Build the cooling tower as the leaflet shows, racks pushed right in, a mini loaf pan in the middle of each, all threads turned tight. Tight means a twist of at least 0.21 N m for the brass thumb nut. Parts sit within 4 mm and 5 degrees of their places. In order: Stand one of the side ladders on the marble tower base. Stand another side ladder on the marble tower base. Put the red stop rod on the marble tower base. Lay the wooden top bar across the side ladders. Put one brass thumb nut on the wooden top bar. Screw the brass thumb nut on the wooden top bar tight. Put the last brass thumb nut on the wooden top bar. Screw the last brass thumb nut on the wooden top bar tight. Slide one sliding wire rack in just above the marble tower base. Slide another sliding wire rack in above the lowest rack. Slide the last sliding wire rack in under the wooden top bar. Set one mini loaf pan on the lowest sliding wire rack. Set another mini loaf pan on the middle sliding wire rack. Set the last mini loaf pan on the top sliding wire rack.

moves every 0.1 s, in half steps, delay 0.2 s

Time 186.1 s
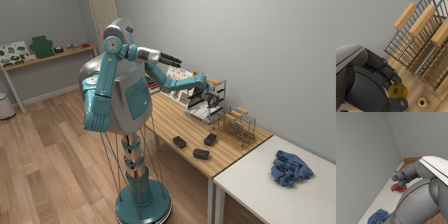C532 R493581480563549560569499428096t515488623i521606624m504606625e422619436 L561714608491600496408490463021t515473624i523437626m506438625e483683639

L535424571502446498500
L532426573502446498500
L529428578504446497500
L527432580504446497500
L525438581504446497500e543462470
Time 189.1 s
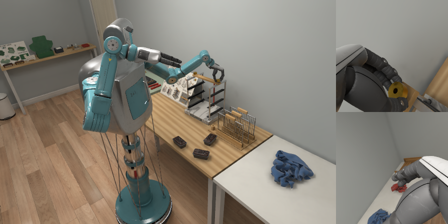C532 R493581480563549560569499428096t515488623i521606624m504606625e422619436 L578686655500600501405500469021t516473624i524436626m506438625e491671651

L500502500498614500500
L500502500498612500500e552434507
L500502500500596500500
L500502500500582500500
L500502502500572500500
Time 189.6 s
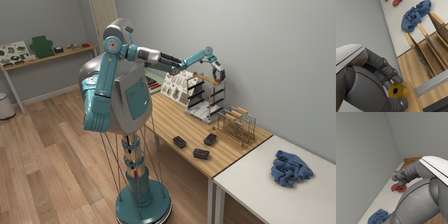C532 R493581480563549560569499428096t515488623i521606624m504606625e422619436 L578687654500600500431500573021t516473624i524437626m506438625e497659660

L498502502500546500500
hold
L500502502502502500500
hold
Lt501486496i498509497m500505498
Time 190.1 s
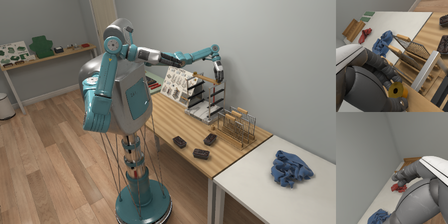C532 R493581480563549560569499428096t515488623i521606624m504606625e422619436 L578687654500600499467501595021t516473624i524437626m506438625e508643656

Lt500495499i499504499m500502499
Lt500501500i500499500m500499500
Lt500501500i500499500m500499500
Lt500502500i500498500m500498500
L500502500t500502500i500498500m500498500
Lt500504500i500497500m500496500
Lt500502500i500497500m500497500
